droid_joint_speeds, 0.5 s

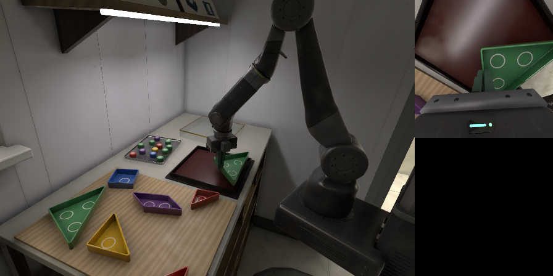R joints -25 36 107 0 37 47, 439 103 62, -1 -1 -100, -37 -93 1, 3. Torso joints 469. Base. Camera -76 727 548, 63 -66 -42, -71 -71 6

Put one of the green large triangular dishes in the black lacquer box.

[-0.01, 0.06, 0.02, -0.02, -0.06, 0.03, 1.00, 0.000, 0.000, 0.000, 0.000]
